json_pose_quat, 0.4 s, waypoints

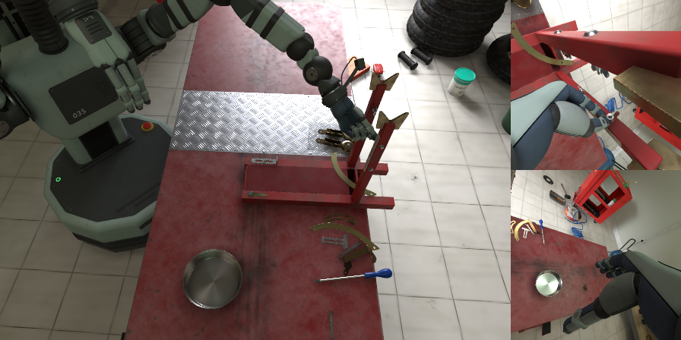R 447 11 535, 0 0 -100, 100 0 0, 81, tips 13 -10 103, 18 89 104, 3 90 105, -11 90 102. L 695 439 282, 98 -16 9, -13 -21 97, 0, tips 12 -33 105, 14 -47 105, 5 -38 54, -9 -36 49. Camera 919 -132 945, -42 37 -83, 67 74 0
{"right": {"position": [0.447, 0.011, 0.535], "rotation": [0.000, 0.707, 0.707, -0.002], "gripper": 0.081, "thumb": [0.013, -0.010, 0.103], "index": [0.018, 0.089, 0.104], "middle": [0.003, 0.090, 0.105], "ring": [-0.011, 0.090, 0.102]}, "left": {"position": [0.695, 0.439, 0.282], "rotation": [0.504, 0.562, 0.373, 0.540], "gripper": 0.000, "thumb": [0.012, -0.033, 0.105], "index": [0.014, -0.047, 0.105], "middle": [0.005, -0.038, 0.054], "ring": [-0.009, -0.036, 0.049]}}

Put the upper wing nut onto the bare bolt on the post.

{"right": {"position": [0.447, 0.012, 0.535], "rotation": [0.000, 0.707, 0.707, -0.001]}, "left": {"gripper": 0.018, "thumb": [0.013, -0.017, 0.104], "index": [0.012, -0.060, 0.105], "middle": [0.005, -0.038, 0.058], "ring": [-0.009, -0.035, 0.053]}}
